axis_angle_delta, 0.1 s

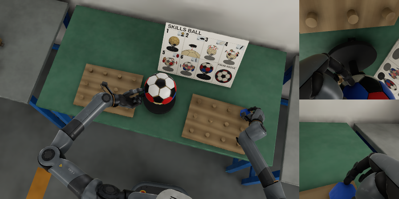R 609 -381 827, 27 31 -91, 68 -73 -5, 20, tips 16 21 123, 26 71 125, 6 45 63, -14 43 56. L 609 172 935, 48 -86 19, 15 30 94, 21, tips 17 -20 124, 26 -70 125, 6 -44 68, -13 -41 61. Base. Camera 103 66 2334, 32 5 -95, 14 -99 0

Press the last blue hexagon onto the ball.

right position: 0.0 0.0 -0.2; rotation: 0.14 0.98 -0.16 0.1; gripper: 0.5; thumb: 0.2 1.2 -0.2; index: -0.1 -1.2 -0.3; middle: 0.0 0.0 0.0; ring: 0.0 0.0 0.0
left position: 0.0 -0.2 0.0; rotation: 0.77 0.60 0.21 0.1; gripper: 1.7; thumb: 0.1 -0.3 0.0; index: 0.0 0.1 0.0; middle: 0.0 0.0 0.3; ring: 0.0 0.1 0.2
base: 0.0 0.0 0.0
